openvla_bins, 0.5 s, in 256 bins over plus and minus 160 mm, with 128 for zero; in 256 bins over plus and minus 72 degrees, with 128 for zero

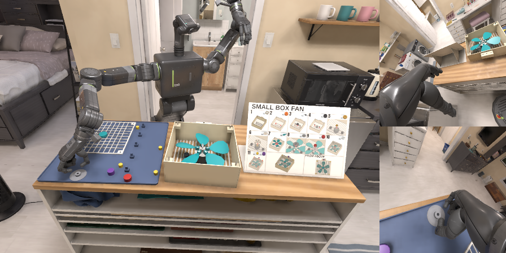R -458 174 819, -3 84 55, -77 33 -55, 17, tips 17 25 106, 17 69 108, 7 44 74, -10 40 66, -22 39 60. L 252 -463 1087, -3 84 55, -39 -51 76, 96, tips 15 12 123, 21 -106 124, 4 -106 125, -13 -107 122, -28 -104 102. Base. Camera 640, 3 -84 -55

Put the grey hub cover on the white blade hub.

127 138 134 128 129 128 44 128 128 128 128 128 128 128 128 128 128 128 128 128 128 128 128 128 128 128 128 128 255 128 128 128 128 128 128 128 128 128 128 128 128 128 128 128 128 128 128
